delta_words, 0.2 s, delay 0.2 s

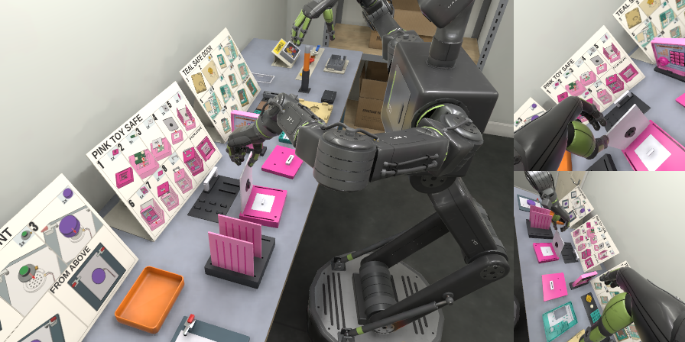R 177 497 1235, -1 100 -1, -94 -1 -33, 96, tips 15 -12 123, 21 106 124, 4 106 125, -13 107 122, -28 104 102. L -36 683 864, -5 100 -1, 90 4 -43, 15, tips 15 -32 124, 24 -62 125, 6 -62 125, -10 -40 63, -22 -39 57. Base. Camera 880, 0 64 77, 100 1 0

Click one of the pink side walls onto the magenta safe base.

R near 1 tipaway 0 L left 4 up 9 near 58 cw 27 tipright 1 open 1t500500500m500500500r500500502l500500503 B500500500
